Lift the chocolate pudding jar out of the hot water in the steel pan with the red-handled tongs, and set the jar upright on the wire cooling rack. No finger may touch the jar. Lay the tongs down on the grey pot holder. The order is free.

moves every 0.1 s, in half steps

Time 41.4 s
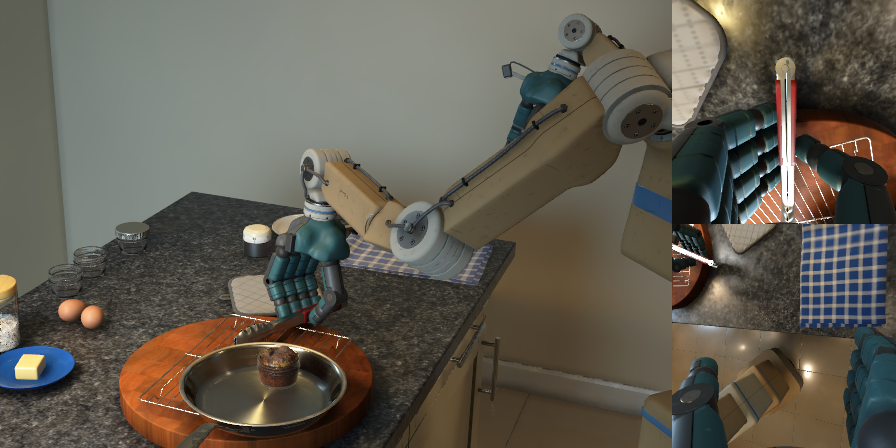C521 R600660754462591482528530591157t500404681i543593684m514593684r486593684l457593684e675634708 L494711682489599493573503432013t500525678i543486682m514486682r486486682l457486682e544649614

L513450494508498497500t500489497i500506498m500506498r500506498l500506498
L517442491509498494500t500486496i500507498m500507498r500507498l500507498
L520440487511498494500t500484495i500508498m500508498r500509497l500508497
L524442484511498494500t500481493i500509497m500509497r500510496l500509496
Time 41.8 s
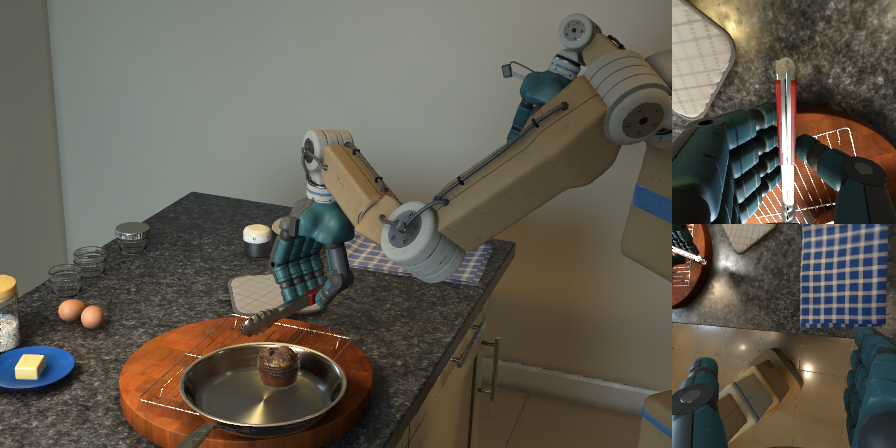C521 R600660754462591482528530591157t500404681i543593684m514593684r486593684l457593684e675634708 L497700681492600500574506433013t500525678i543486683m514486683r486486683l457486683e540646607

L528446475513498492500
L534452470515498491500t500481493i500510496m500510496r500511495l500511495
L537460464515496491500
L540466459512496490500
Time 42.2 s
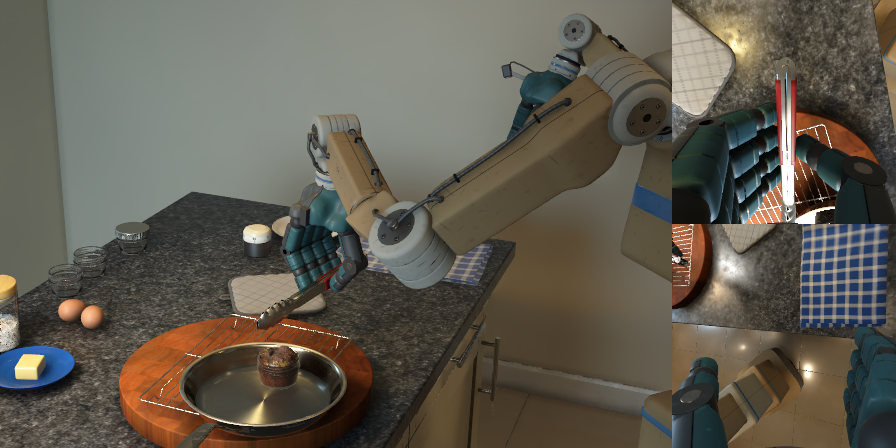C521 R600660754462591482528530591157t500404681i543593684m514593684r486593684l457593684e675633708 L503691675497599510575509435012t500524678i543487683m514487683r486487683l457487683e534641592

L541470455512498490500
L543472456515498491500
L540480459513498492500
L537490464511498492500
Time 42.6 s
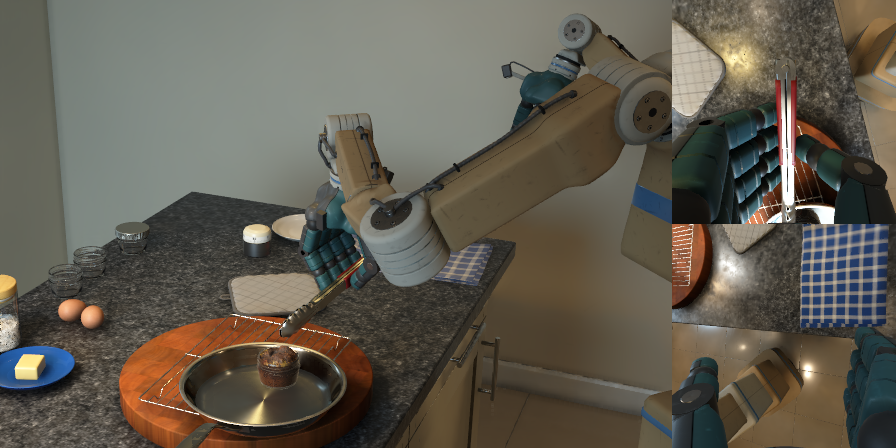C521 R600660754462591482528530591157t500404681i543593684m514593684r486593684l457593684e675633708 L511686668501598519577511437012t500524678i543487683m514487683r486487683l457487683e531631573

L526502475
L516510485
L509510494502500498500
L505508495
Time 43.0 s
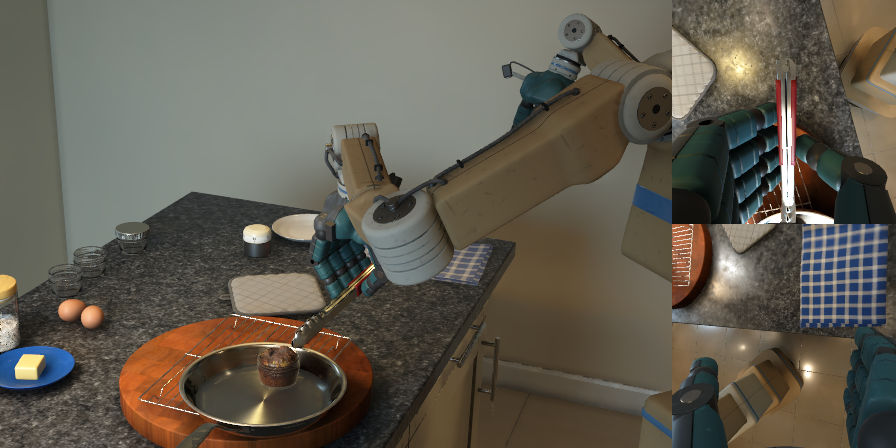C521 R600660754462591482528530591157t500404681i543593684m514593684r486593684l457593684e675633708 L515688664504597524578512438012t500524678i543487683m514487683r486487683l457487683e531628567

L503504493
hold
Lm500509497r500511495l500511495
hold
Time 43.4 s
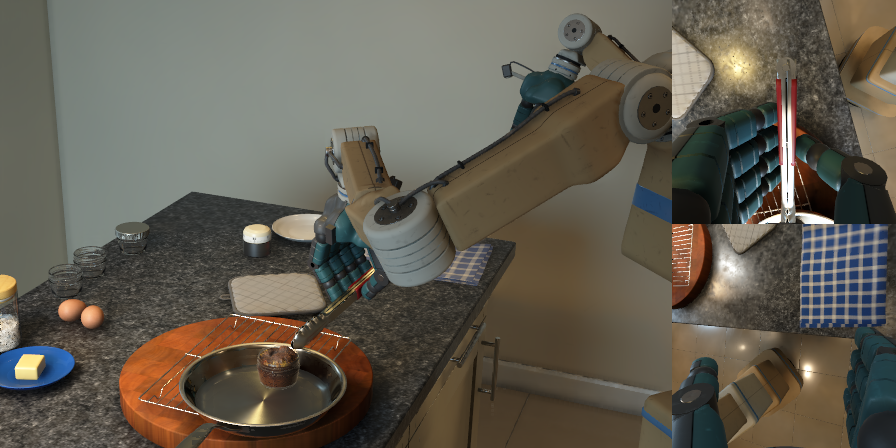C521 R600660754462591482528530591157t500404681i543593684m514593684r486593684l457593684e675633708 L515689663504597523578511438012t500524678i543487683m514487683r486487683l457487683e531629566

Lt500486496i500507498m500507498r500509497l500509497
Lt500495499i500502499m500502499r500503499l500503499
Lt500501500i500499500m500499500r500499500l500499500
Lt500501500i500499500m500499500r500499500l500499500
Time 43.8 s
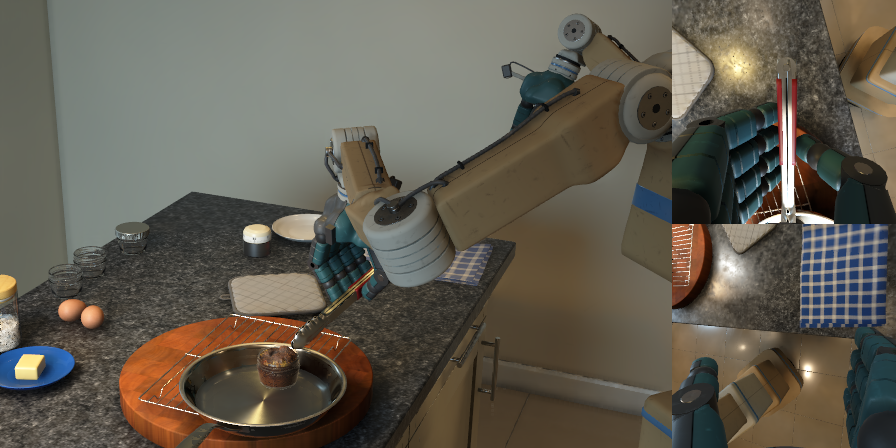C521 R600660754462591482528530591157t500404681i543593684m514593684r486593684l457593684e675633708 L515689663504597523578511438014t500526679i543486683m514486683r486486683l457486683e531629567

Lt500502500i500498500m500498500r500498500l500498500
Lt500501499i500498499m500498499r500498499l500498499
Lt500505500i500493500m500493500r500493500l500493500
L504496499t500507500i500489499m500489499r500489499l500489499
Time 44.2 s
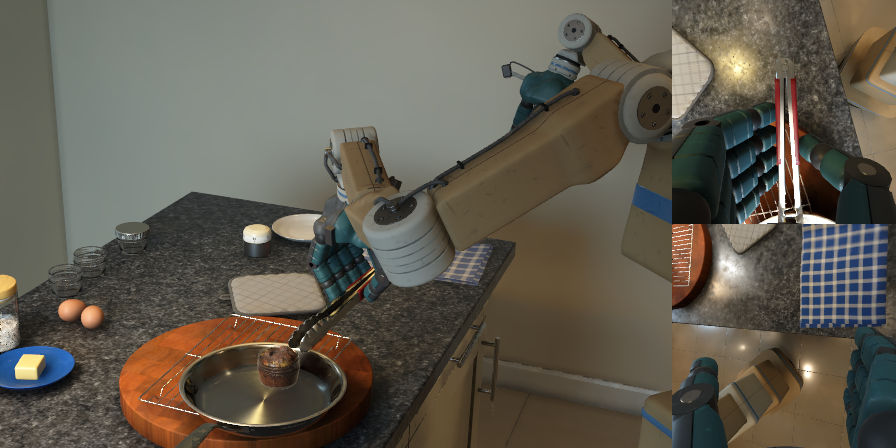C521 R600660754462591482528530591157t500404681i543593684m514593684r486593684l457593684e675633708 L515689663505597523578511438024t500531679i543481683m514481683r486481683l457481683e531629566

Lt500508501i500489500m500487500r500487500l500487500
Lt500507501m500489500r500489500l500489500
Lt500502500i500500501m500498500r500497500l500497500
Lt500492498i500506499m500506499r500506499l500506499
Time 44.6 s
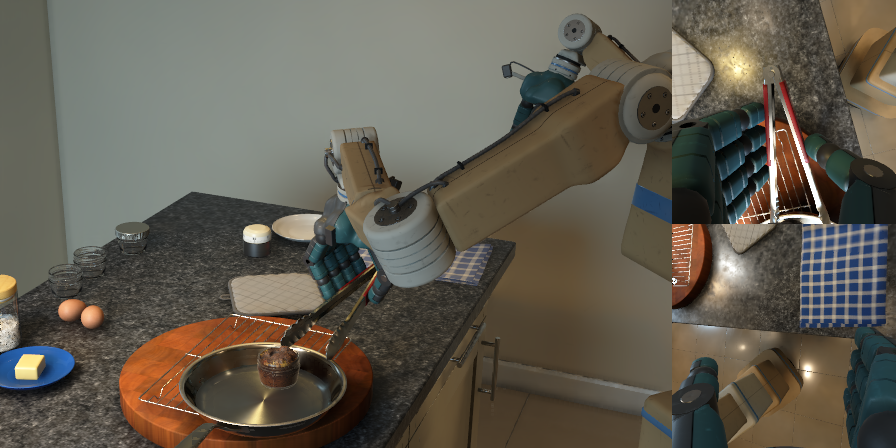C521 R600660754462591482528530591157t500404681i543593684m514593684r486593684l457593684e675633708 L516689663505597524578511438045t500539680i543469683m514469683r486469683l457469683e531629566

L500496500498500500500t500482495i500510498m500509498r500509498l500509498
L498496500t500474492i500512497m500512497r500512497l500512497
L496496503498500498500t500501501i500498501m500498501r500498501l500498501
L496498501t500505503
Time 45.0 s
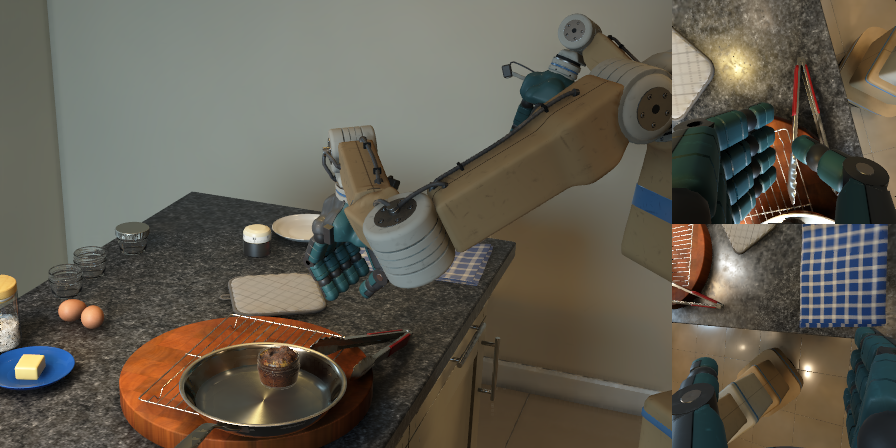C521 R600660754462591482528530591157t500404681i543593684m514593684r486593684l457593684e675633708 L515689664505597522578510438018t500522676i543478681m514478681r486478681l457478681e531630568

L494498501498500498500
L492496499498502498500
L491496497
L493498493i500499500m500499500r500499500l500499500
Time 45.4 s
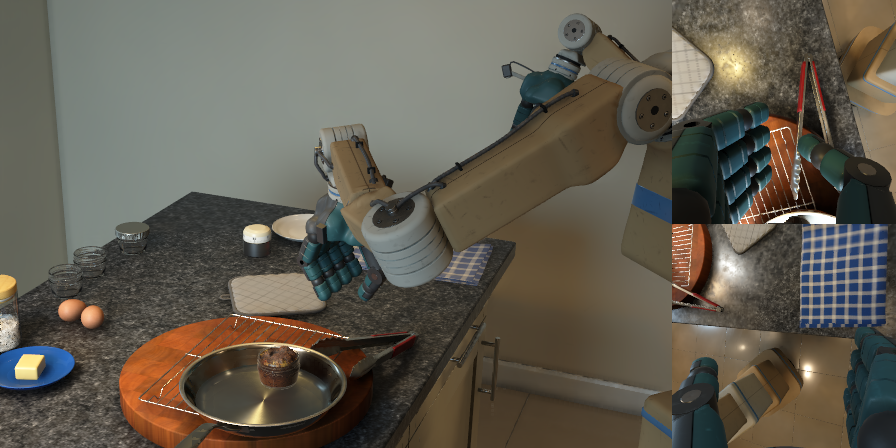C521 R600660754462591482528530591157t500404681i543593684m514593684r486593684l457593684e675633708 L513689664507598521577508437033t500530680i543472683m514472683r486472683l457472683e531630570

L495496493500500500500
L494496491
L496496490
L499496492
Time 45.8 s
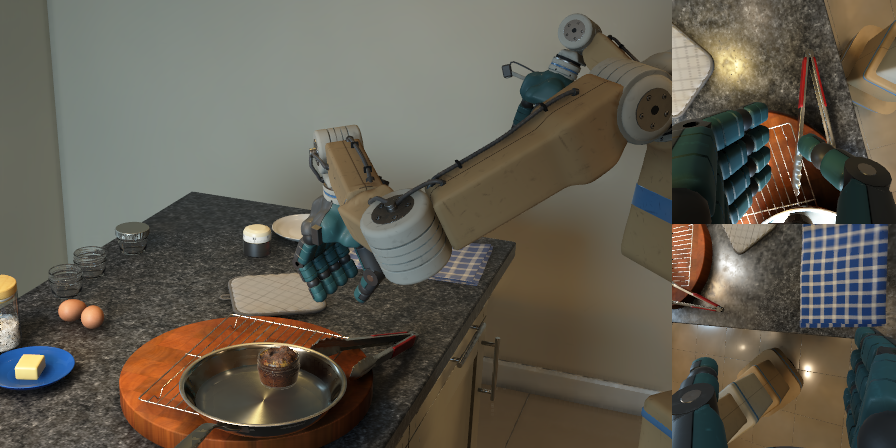C521 R600660754462591482528530591157t500404681i543593684m514593684r486593684l457593684e675633708 L511690663507598521577508437034t500531680i543471683m514471683r486471683l457471683e531629569

L499496494
hold
hold
L504494497500500500500
hold
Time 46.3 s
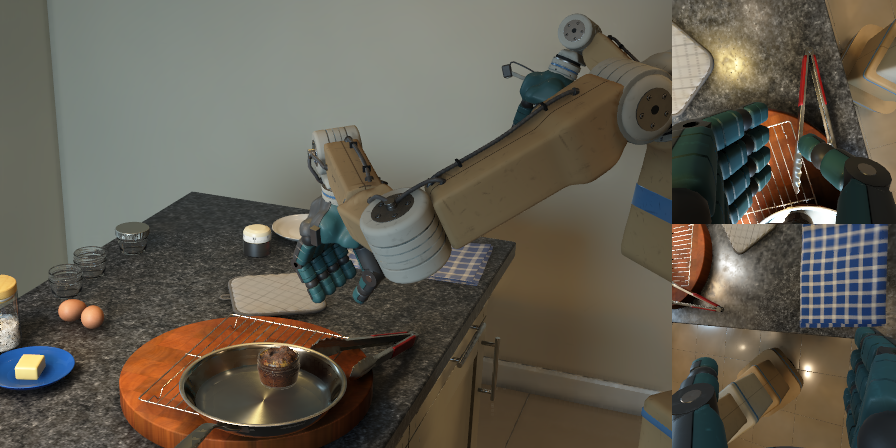C521 R600660754462591482528530591157t500404681i543593684m514593684r486593684l457593684e675633708 L510690662507598521577508437034t500531680i543471683m514471683r486471683l457471683e530628569

L506496499t500504500i500497500m500497500r500497500l500497500
L516504501497502507500t500509500i500491500m500491500r500491500l500491500
L527514504492502513500t500511500i500490500m500490500r500490500l500490500
L537518506491502520500
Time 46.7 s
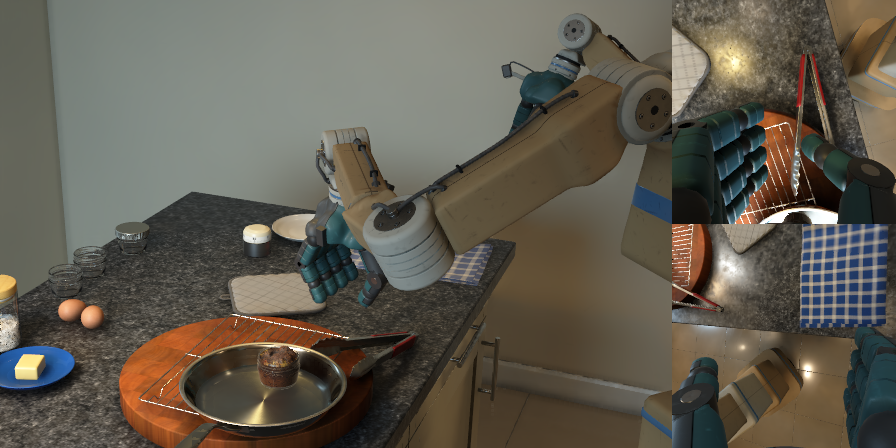C521 R600660754462591482528530591157t500404681i543593684m514593684r486593684l457593684e675633708 L512691663505598519576509436043t500535680i543467684m514467684r486467684l457467684e533633571

L544520507489504522500
L546522507489504522500
L544524509489504522500
L544524509489504522500
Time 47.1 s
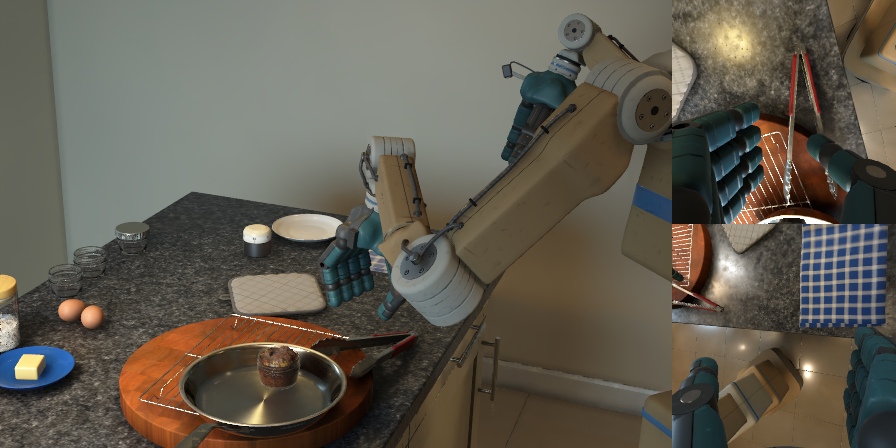C521 R600660754462591482528530591157t500404681i543593684m514593684r486593684l457593684e675633708 L522697665488599511573516433055t500542680i543461684m514461684r486461684l457461684e545651578

L542522509489504522500
L544524507489504522500
L542526507489504522500
L537532506489502522500
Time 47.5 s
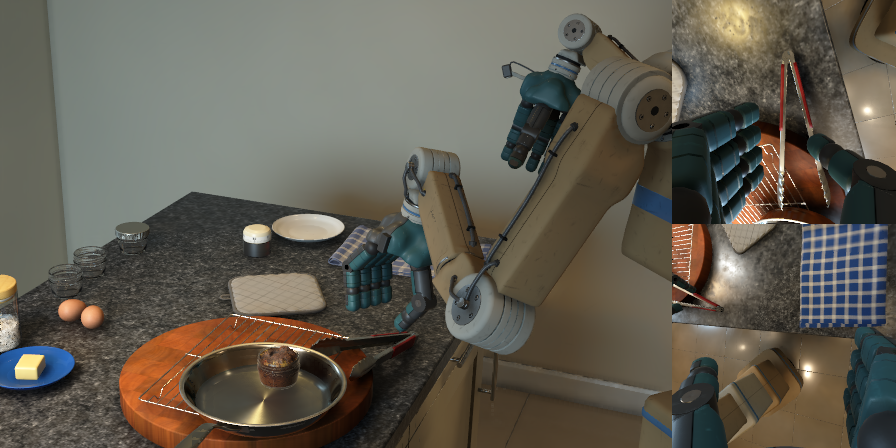C521 R600660754462591482528530591157t500404681i543593684m514593684r486593684l457593684e675633708 L529702666475597505568522430055t500542680i543461684m514461684r486461684l457461684e566667588

L531536505491502520500
L516538501494502513500
L502534500
L496520499498502502500
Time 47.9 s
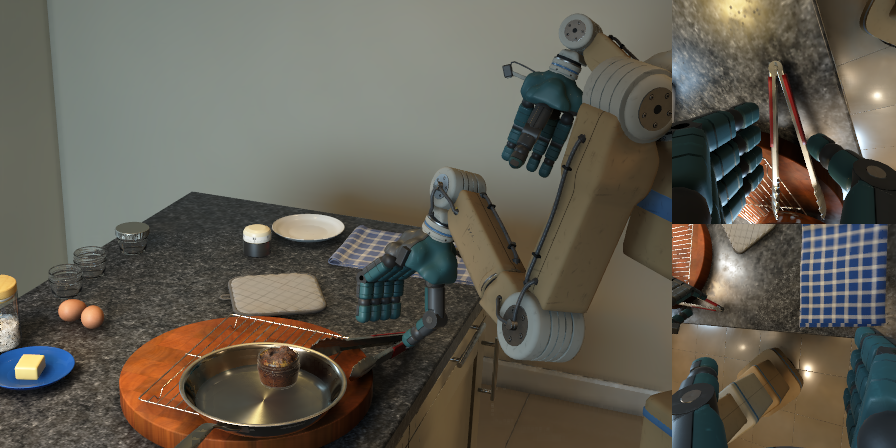C521 R600660754462591482528530591157t500404681i543593684m514593684r486593684l457593684e675633708 L533710667464593500565525428055t500542680i543461684m514461684r486461684l457461684e582674592

hold
hold
hold
hold
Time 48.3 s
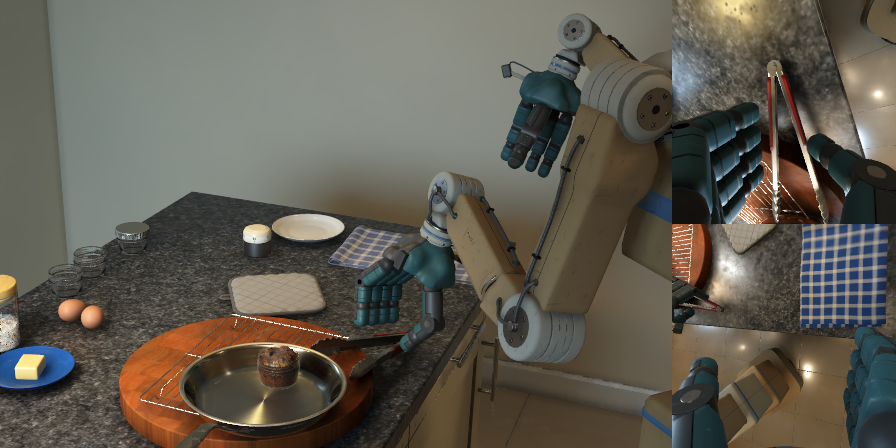C521 R600660754462591482528530591157t500404681i543593684m514593684r486593684l457593684e675633708 L533712667464593500564525427055t500542680i543461684m514461684r486461684l457461684e583674592

hold
L502506502499500496500
L505514503497500492500
L503518504
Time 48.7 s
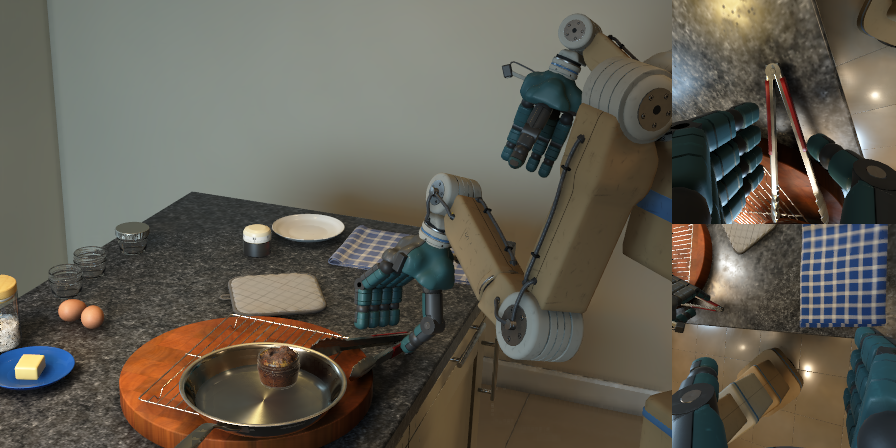C521 R600660754462591482528530591157t500404681i543593684m514593684r486593684l457593684e675633708 L533714668466594499565522427055t500542680i543461684m514461684r486461684l457461684e582673593

L501518504499500496500
L500516502
L500512500
L500506498
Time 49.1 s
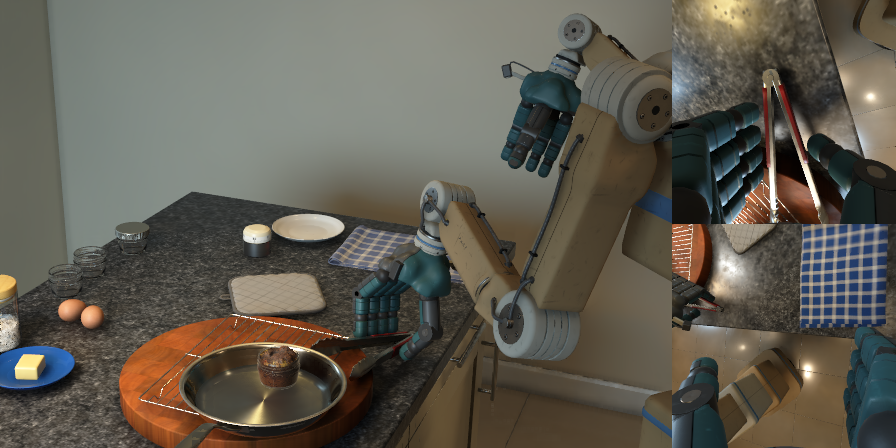C521 R600660754462591482528530591157t500404681i543593684m514593684r486593684l457593684e675633708 L532718668468595498565521427055t500542680i543461684m514461684r486461684l457461684e581673593

hold
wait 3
Lt500498500i500503500m500503500r500503500l500503500
Lt500495500i500505500m500505500r500505500l500505500
Li500505500m500505500r500505500l500505500
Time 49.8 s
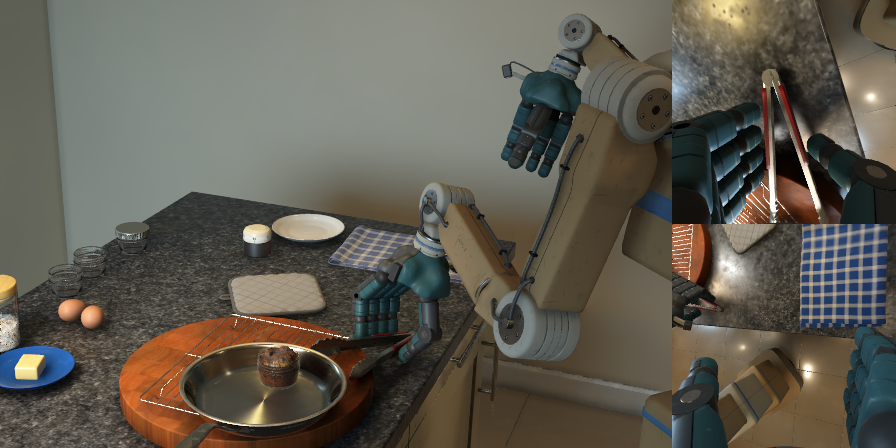C521 R600660754462591482528530591157t500404681i543593684m514593684r486593684l457593684e675633708 L532718668468595498565521427053t500541680i543463684m514463684r486463684l457463684e581673593

Lt500495500i500505500m500505500r500505500l500505500
Lt500495500
Lt500497500i500501500m500501500r500501500l500501500
Lt500490498i500504499m500504499r500504499l500504499
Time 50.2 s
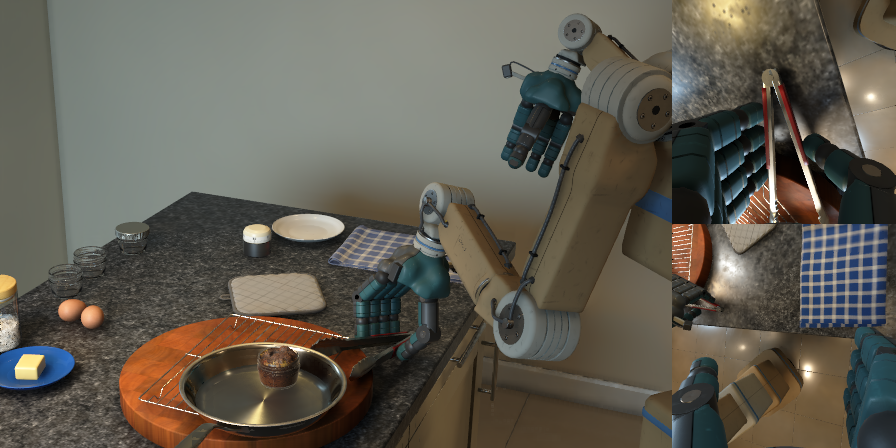C521 R600660754462591482528530591157t500404681i543593684m514593684r486593684l457593684e675633708 L532718668468595498565521427043t500536680i543467684m514467684r486467684l457467684e581673593

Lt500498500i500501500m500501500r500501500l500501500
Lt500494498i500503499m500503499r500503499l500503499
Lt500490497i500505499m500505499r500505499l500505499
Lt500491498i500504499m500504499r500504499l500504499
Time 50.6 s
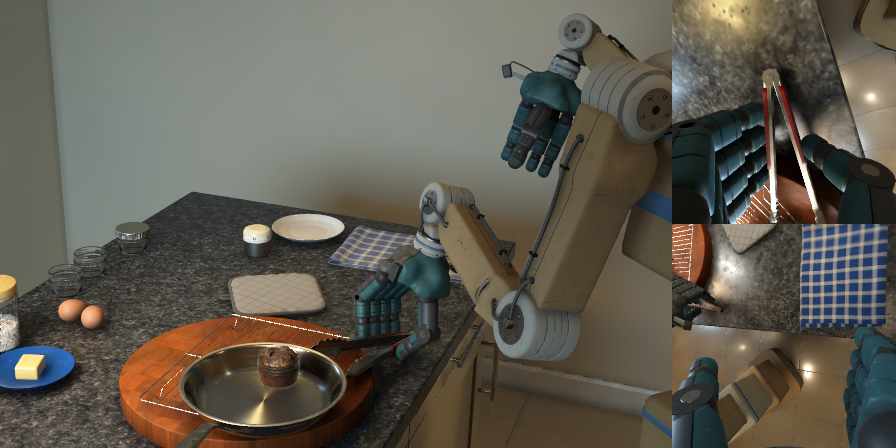C521 R600660754462591482528530591157t500404681i543593684m514593684r486593684l457593684e675633708 L532718668468595499565521427037t500532679i543470683m514470683r486470683l457470683e581673593

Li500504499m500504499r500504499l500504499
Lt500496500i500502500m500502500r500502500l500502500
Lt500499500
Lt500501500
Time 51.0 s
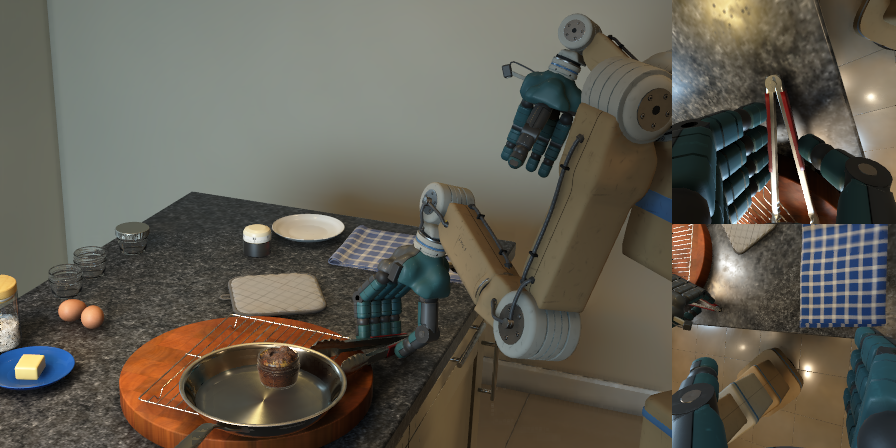C521 R600660754462591482528530591157t500404681i543593684m514593684r486593684l457593684e675633708 L532718668468595499565521427034t500530679i543471683m514471683r486471683l457471683e581673593

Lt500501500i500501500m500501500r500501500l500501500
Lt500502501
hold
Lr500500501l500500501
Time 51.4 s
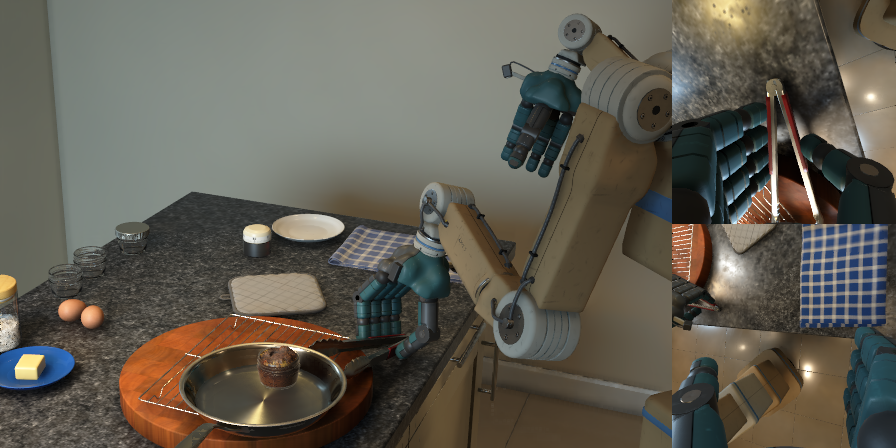C521 R600660754462591482528530591157t500404681i543593684m514593684r486593684l457593684e675633708 L532718668468595498565521427036t500533680i543471683m514471683r486471683l457471683e581673593

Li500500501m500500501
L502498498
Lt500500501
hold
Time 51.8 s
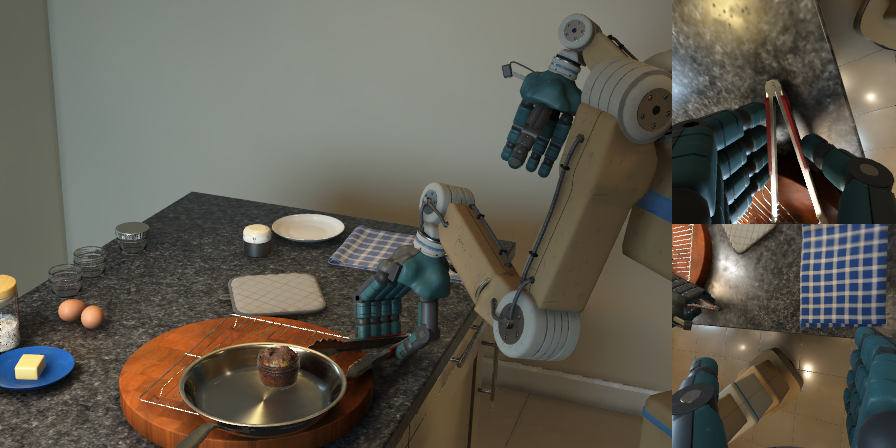C521 R600660754462591482528530591157t500404681i543593684m514593684r486593684l457593684e675633708 L532718668468595499565521427039t500534681i543470684m514470684r486470684l457470684e581673593

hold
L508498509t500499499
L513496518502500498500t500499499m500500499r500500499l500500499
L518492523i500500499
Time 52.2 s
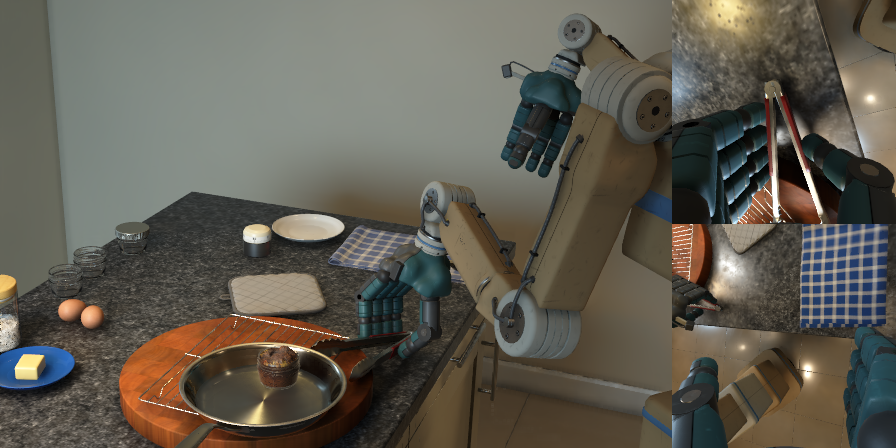C521 R600660754462591482528530591157t500404681i543593684m514593684r486593684l457593684e675633708 L533718671469595499566521427039t500535681i543470684m514470684r486470684l457470684e582673595

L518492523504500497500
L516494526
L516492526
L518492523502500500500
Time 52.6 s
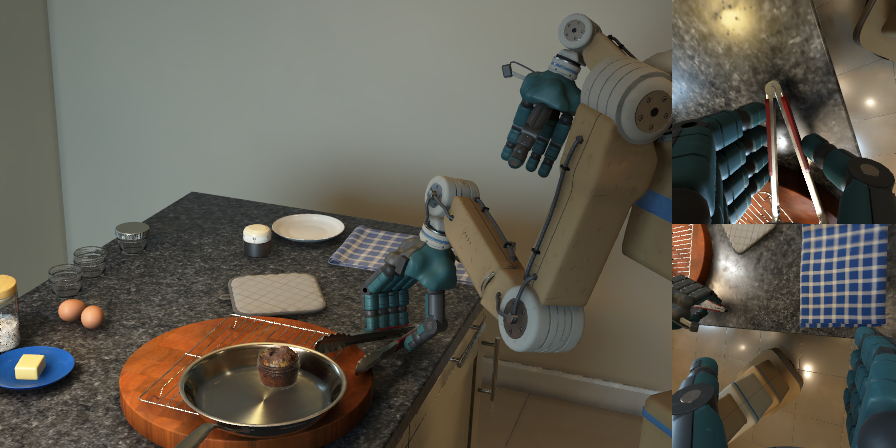C521 R600660754462591482528530591157t500404681i543593684m514593684r486593684l457593684e675633708 L537717677470595500566521428039t500535680i543470683m514470683r486470683l457470683e584674600

L518492521504500499500
L516492522504500497500
L513494520t500501500i500498500m500498500r500498500l500498500
L510496511
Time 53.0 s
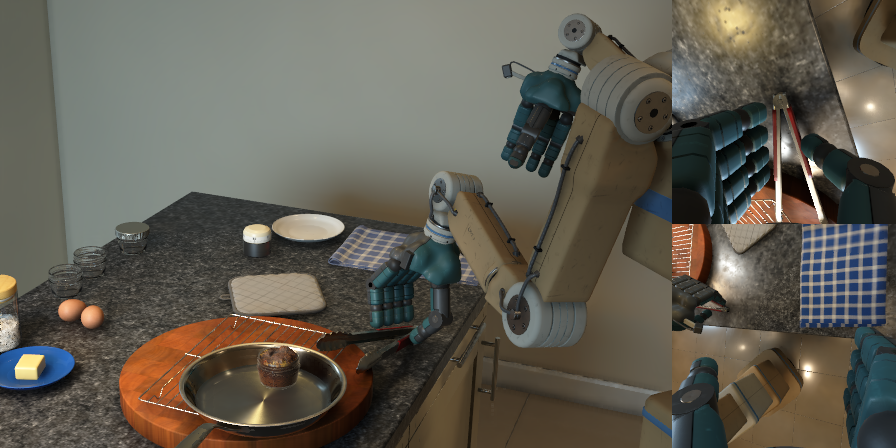C521 R600660754462591482528530591157t500404681i543593684m514593684r486593684l457593684e675633708 L539717681471596502566521428039t500534680i543469683m514469683r486469683l457469683e586674604

hold
hold
hold
L504500497498500502500
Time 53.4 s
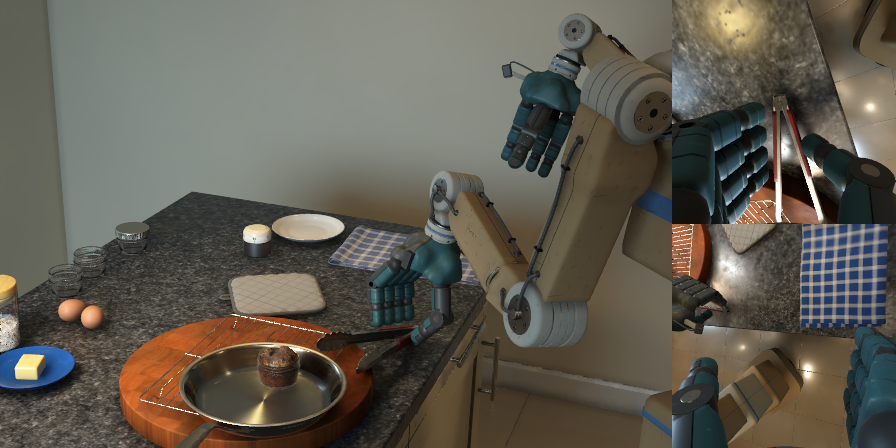C521 R600660754462591482528530591157t500404681i543593684m514593684r486593684l457593684e675633708 L539717681471596502566521428041t500535680i543468683m514468683r486468683l457468683e586674604

L503506495494500503500
L501510496494498503500
L499510496496498503500
hold
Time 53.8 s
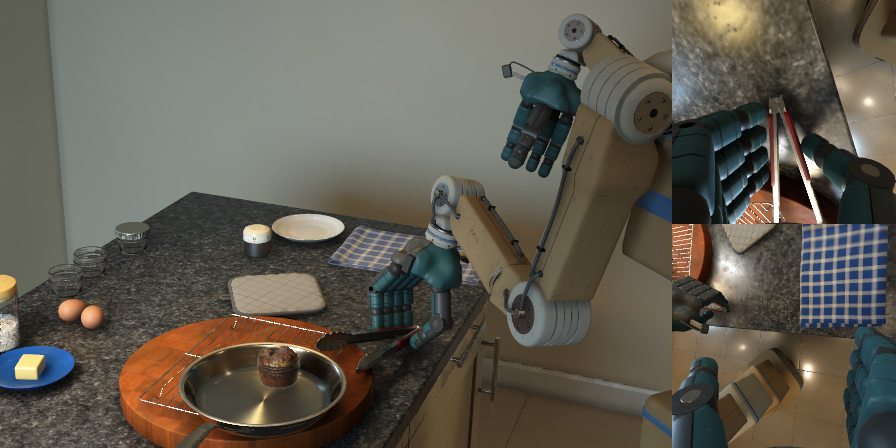C521 R600660754462591482528530591157t500404681i543593684m514593684r486593684l457593684e675633708 L539719681469595498566520428041t500535680i543468683m514468683r486468683l457468683e588674605

L502498498
hold
hold
Lt500496500i500504500m500504500r500504500l500504500
hold
